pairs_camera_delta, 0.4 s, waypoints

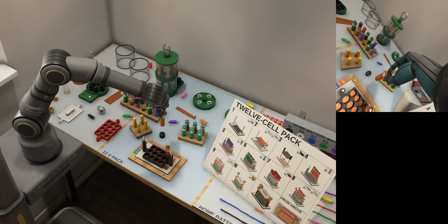R -22 4 1484, 0 72 70, 37 -65 67, 7, tips 13 25 104, 13 51 105, 6 38 53. Base. Camera 2029, 0 -72 -69

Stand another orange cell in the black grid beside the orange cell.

position x=+2 y=+66 z=-30 rotation rx=-0.2 ry=+9.0 rz=+8.6 grip=-7 thumb thumb_x=+0 thumb_y=+9 thumb_z=-2 index index_x=+1 index_y=-8 index_z=-3 middle middle_x=+0 middle_y=+0 middle_z=+1 | base forward=+0 left=+0 turn_left=+0.0
